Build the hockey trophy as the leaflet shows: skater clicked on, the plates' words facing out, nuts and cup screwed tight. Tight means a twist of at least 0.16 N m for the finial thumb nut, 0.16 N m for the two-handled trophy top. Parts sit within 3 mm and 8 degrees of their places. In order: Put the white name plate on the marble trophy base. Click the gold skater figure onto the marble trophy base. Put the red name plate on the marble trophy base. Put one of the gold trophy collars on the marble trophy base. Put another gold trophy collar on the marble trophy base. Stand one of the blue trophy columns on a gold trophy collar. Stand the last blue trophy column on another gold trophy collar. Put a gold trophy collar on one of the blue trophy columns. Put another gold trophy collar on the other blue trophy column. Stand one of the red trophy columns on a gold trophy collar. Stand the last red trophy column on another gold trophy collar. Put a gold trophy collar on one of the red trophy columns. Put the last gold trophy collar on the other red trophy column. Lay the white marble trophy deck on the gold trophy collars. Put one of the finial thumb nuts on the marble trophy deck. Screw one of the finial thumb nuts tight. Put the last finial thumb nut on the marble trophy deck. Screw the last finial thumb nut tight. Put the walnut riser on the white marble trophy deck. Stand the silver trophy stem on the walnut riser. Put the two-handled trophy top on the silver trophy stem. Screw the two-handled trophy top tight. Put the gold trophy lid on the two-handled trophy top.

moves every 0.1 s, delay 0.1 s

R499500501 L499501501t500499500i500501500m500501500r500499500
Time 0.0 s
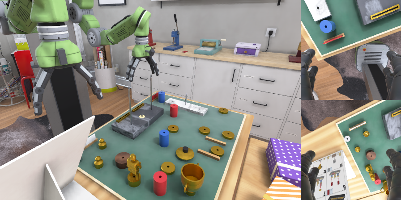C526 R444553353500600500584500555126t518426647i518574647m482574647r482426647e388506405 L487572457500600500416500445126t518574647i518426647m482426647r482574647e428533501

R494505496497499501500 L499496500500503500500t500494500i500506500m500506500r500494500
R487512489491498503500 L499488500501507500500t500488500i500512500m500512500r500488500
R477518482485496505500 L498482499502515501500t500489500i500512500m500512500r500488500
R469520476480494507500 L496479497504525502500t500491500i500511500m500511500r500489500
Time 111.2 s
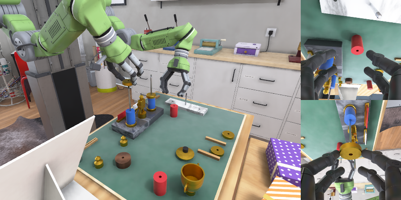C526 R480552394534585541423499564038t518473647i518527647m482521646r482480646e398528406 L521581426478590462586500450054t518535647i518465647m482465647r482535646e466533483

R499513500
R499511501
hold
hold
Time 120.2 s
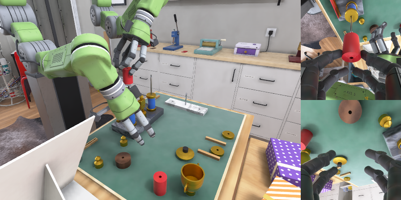C526 R490581356540590516461500592054t518465647i518534647m482535647r482466647e406535396 L475543389459585468562500421028t518523647i518478646m482489643r482511644e459519468

L500514501
L500512501
L499507501
L499503501
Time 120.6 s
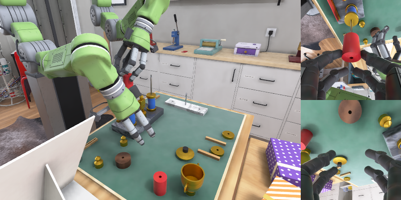C526 R490581356540590516461500592054t518465647i518534647m482535647r482466647e406535396 L475549389459585468562499421028t518523647i518478646m482489643r482511644e459522469

hold
hold
L499514501
L500529501
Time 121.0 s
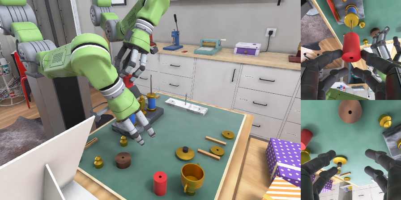C526 R490581356540590516461500592054t518465647i518534647m482535647r482466647e406535396 L475550389459585467562499421028t518523647i518478646m482489643r482511644e459522469

L500536501
L500535502
L499527502
L499517501
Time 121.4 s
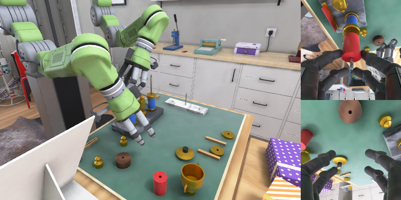C526 R490581356540590516461500592054t518465647i518534647m482535647r482466647e406535396 L475565389459585468561500421028t518523647i518478646m482489643r482511644e458529471

L499508501
hold
hold
hold
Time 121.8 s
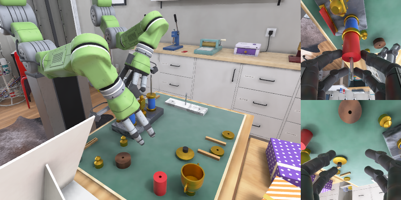C526 R490581356540590516461500592054t518465647i518534647m482535647r482466647e406535396 L475567389459585468562499421028t518523646i518478646m482489643r482511644e457531472

R500496499500502500500t500502500i500498500m500498500r500502500 Lt500495499i500506499
R501492496500506501500t500506499i500492499m500492499r500508499 Lt500501500i500501500
R503498487500511502500t500503500i500497500m500498500r500502500 Li500499500m500499500r500501500
R506506476499517502500t500504499i500494499m500495499r500505499 Lt500502500i500499500m500498500r500502500
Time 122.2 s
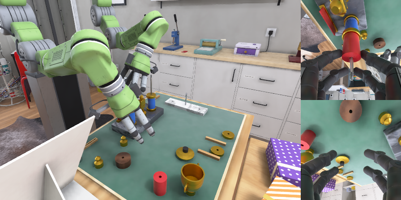C526 R490579354540591514467500594046t518469647i518531647m482531646r482469646e407534395 L475567389459585468562499421030t518524647i518477647m482489643r482511644e457531472

R509513464499524503500t500499500i500502500m500501500r500498500 Lt500502500i500498500m500497500r500503500
R510516457500529504500 L501500501t500502500i500497500m500496500r500504500
R510515457500528503500 L505495504500498500500t500508500i500492500m500486502r500514502
R509513462499525503500 L509489507500495499500t500506500m500485503r500515503
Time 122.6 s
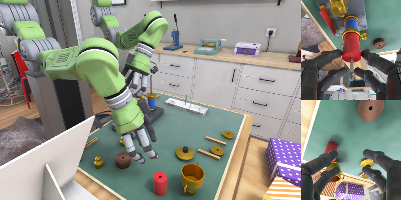C526 R495585338537593500503499600046t518469646i518531646m482530646r482469646e412533390 L476567390460585467562499421035t518526647i518475647m482486643r482515644e457531472

R505512475499519503500 L515483512500488499500t500503500i500495500m500487503r500513503
R502510487499512501500 L522480517501481500500m500492502r500507501
R500506496499506500500 L532479524501476500500r500504500
L541481529501475499500
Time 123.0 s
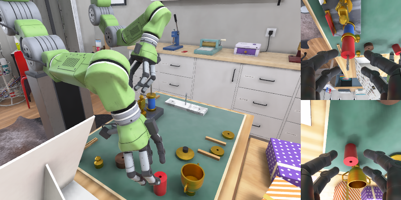C526 R497590328533594492526499596047t518468646i518531646m482531646r482468646e418530384 L484559395468586460578499437046t518531647i518469647m482471647r482529647e456529476

R500500501499501500500 L546486530501475499500
L547491529502474500500m500499500
L546498525502473500500
L544506521502472500500
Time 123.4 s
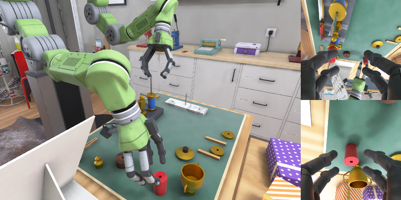C526 R497590328533594491528500596047t518468646i518531646m482531646r482468646e418530384 L504553408486587452596500472046t518531647i518469647m482470647r482531646e456528482

L540514516503472500500
L538519513503472499500
L536525511503471499500
L533531509503472499500
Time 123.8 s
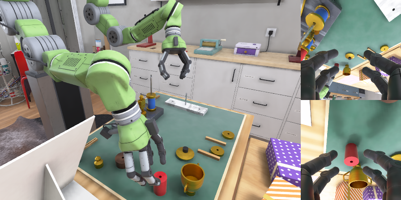C526 R497590328533594491528500596047t518468646i518531646m482531646r482468646e418530385 L522560415505589454599501514046t518531647i518469647m482469647r482531646e458530484

L524539506502477499500
L514542503501483499500
L506537502501490499500
R499500501 L501527501500495499500
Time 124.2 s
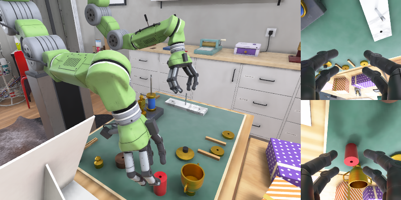C526 R497590328533594491528500596047t518468646i518531646m482531646r482468646e418530385 L532576418518590460590501543046t518531647i518469647m482469647r482531646e457534484

L498515500
hold
hold
hold
